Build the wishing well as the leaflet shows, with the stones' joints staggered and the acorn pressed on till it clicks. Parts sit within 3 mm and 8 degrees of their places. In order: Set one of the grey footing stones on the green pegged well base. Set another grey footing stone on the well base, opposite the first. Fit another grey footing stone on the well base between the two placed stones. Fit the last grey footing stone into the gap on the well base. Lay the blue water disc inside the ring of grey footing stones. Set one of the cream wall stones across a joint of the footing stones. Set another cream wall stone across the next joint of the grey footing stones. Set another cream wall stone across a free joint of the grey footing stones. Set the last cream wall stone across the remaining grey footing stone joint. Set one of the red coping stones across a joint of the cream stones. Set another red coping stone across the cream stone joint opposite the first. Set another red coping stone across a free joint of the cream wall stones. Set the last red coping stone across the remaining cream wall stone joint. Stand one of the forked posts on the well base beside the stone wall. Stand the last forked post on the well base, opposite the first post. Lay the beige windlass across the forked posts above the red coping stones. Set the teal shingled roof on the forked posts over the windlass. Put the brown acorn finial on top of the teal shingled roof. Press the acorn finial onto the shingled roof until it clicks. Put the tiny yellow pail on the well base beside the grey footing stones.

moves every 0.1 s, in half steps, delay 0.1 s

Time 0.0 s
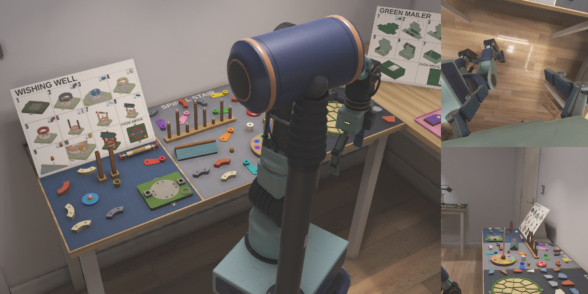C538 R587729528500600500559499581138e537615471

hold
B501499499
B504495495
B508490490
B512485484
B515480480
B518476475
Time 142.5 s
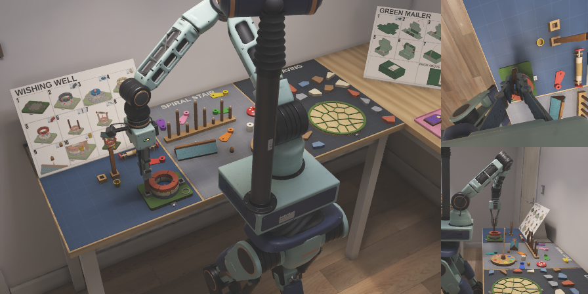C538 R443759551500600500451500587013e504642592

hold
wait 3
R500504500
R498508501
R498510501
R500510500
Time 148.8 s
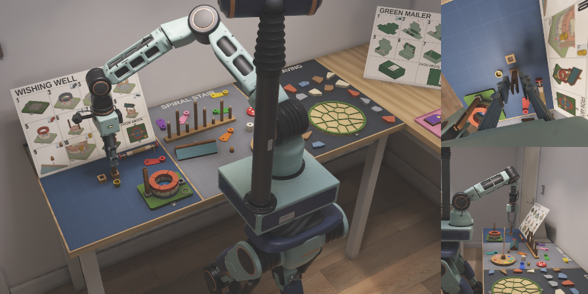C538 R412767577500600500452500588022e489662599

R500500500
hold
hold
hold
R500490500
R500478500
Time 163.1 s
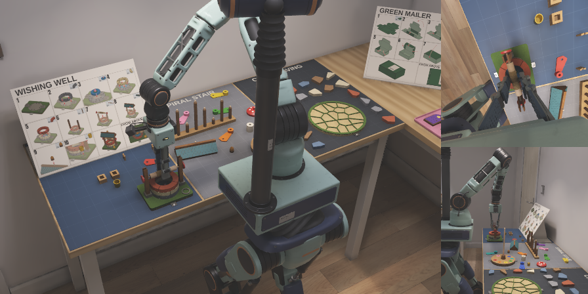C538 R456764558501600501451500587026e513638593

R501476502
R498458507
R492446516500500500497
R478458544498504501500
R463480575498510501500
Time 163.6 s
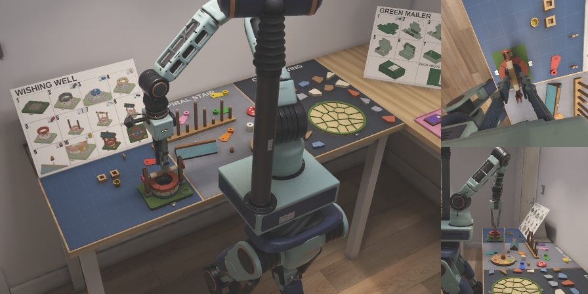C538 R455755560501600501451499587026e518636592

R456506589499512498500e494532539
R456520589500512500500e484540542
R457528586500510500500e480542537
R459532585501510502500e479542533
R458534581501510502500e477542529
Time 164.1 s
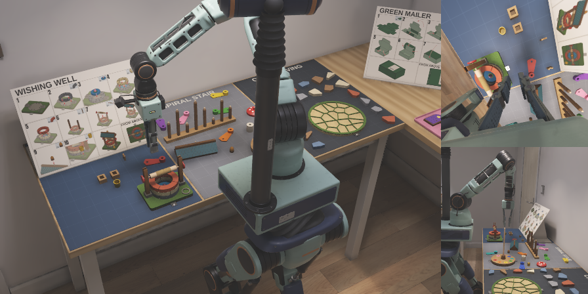C538 R444756582501600499460501592023e518644602

R461532576503510500500e477540527
R469528563503508500500
R477522549501506502500
R483514535
R490506520501502502500
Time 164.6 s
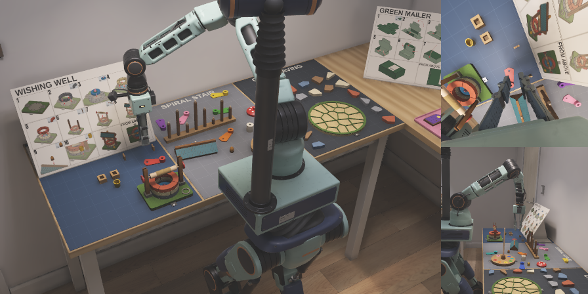C538 R435764601501600499468501595023e512654609

R494502509
R498502501
hold
hold
hold
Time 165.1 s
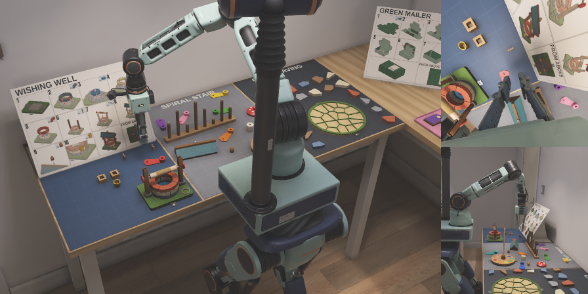C538 R434765603500600500468500595023e512656609

B498497500
B496491500
B494484500
B491479499
B489474499
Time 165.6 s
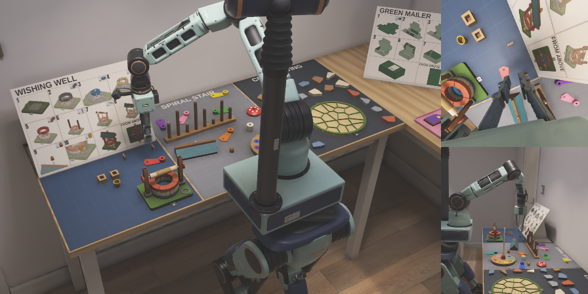C538 R439765604500600500468500595023e515656610

B487470499
B486467500
B486465500
B486465499
B485466499
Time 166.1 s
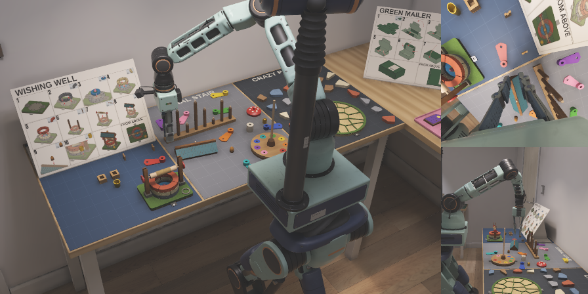C538 R458765606500600500469500595023e533656612

B486467499
B487470499
R498500501 B489474499
B491479500
B494485500
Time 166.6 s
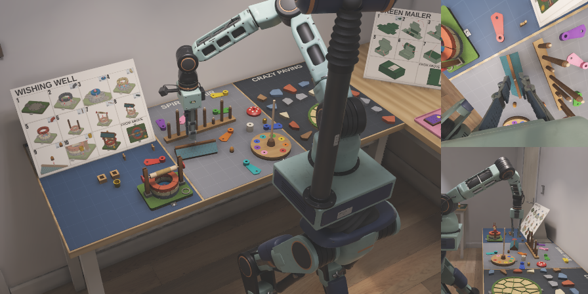C538 R476765609500600500469500595023e552655614

B496491500
hold
hold
hold
hold
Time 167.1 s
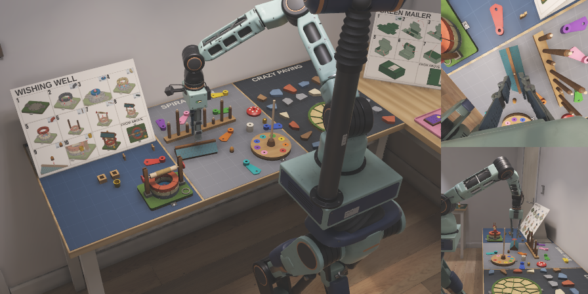C538 R479765609500600500469500595023e557655615

hold
R497500500
R495500496
hold
hold
hold
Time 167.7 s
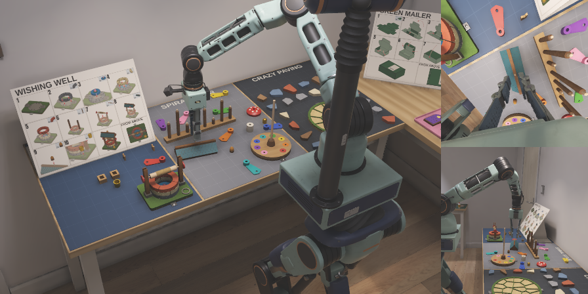C538 R478765609500600500469500595023e556656614

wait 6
R498500501
hold
hold
hold
R498510501
R498522501
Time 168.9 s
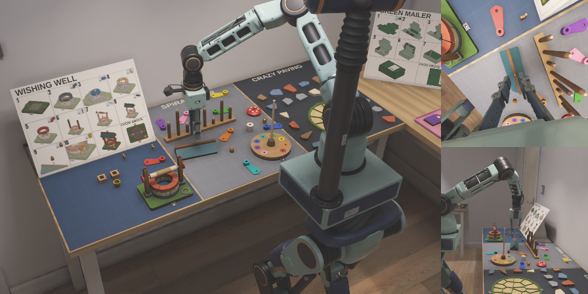C538 R478765609500600500469500595023e556656614

R498534501
R498540501
R498534501
R497520500500500500477
R500508500
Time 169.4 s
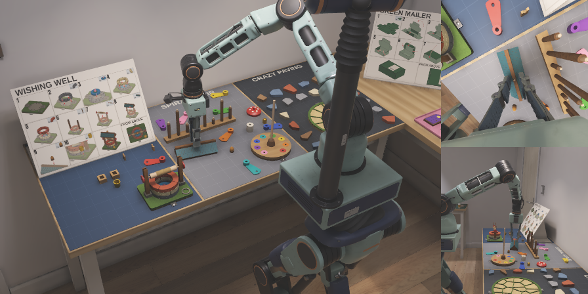C538 R478773609500600500469500595023e553660616

R500504500
hold
hold
hold
hold
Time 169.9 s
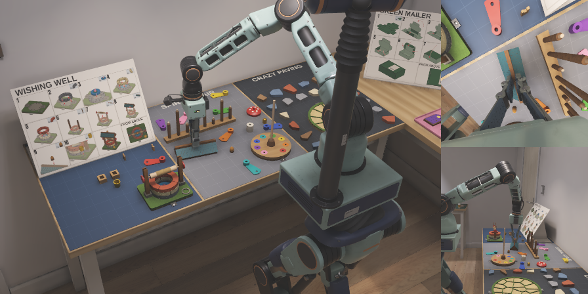C538 R478774609500600500469500595008e553660616

hold
R500490500
R502474499
R498450494e515478494
R494432485500498500500e515472487
R483424460500496500500e502468476
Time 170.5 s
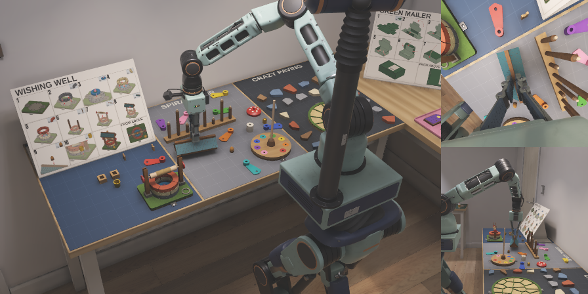C538 R478767608500600500469500595008e554658615

R474428437500492500500
R466432423500490500500
R466436421499492498500
R466436421499492498500
R465438419500490500500
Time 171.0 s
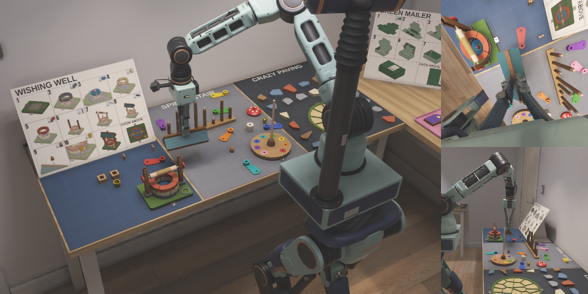C538 R470748590501600500462500593008e551649606

R464450415500490500500e463492467
R462464409500490500500
R461476410500490500500
R463482413500490500500
R472502431500494500500
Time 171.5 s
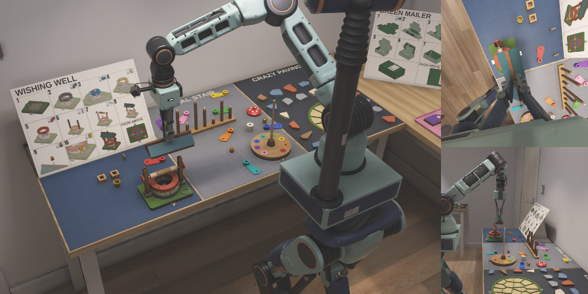C538 R459737567501600501453500588008e540647596

R480522453498496501500
R488526477
R494520492498498501500
R500512500
hold
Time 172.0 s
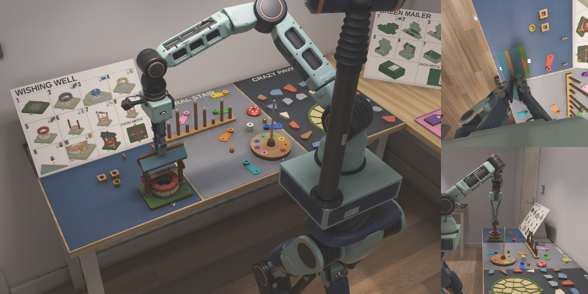C538 R455741558501600500450500587008e533650591

hold
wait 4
R499502498
R497504500
R498506501e496508505
R500508500
